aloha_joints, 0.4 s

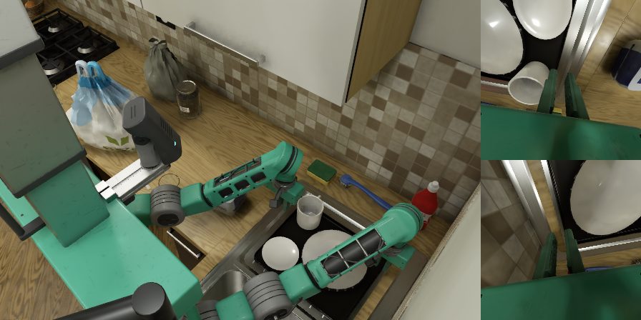R joints 23 35 56 24 115 154 87, 562 -477 119, 0 0 -100, -7 100 0, 16. L joints -36 50 29 38 111 159 151, 521 -141 121, 0 0 -100, -7 100 0, 16. Torso joints 245. Base. Camera -60 -598 1236, 43 48 -76, 71 -71 -4
[-0.626, 0.867, 0.505, 0.665, 1.932, 2.769, 2.631, 0.15, 0.405, 0.609, 0.977, 0.426, 2.006, 2.685, 1.527, 0.15, 0.245, 0.000, 0.000, 0.000]

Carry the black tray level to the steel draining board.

done
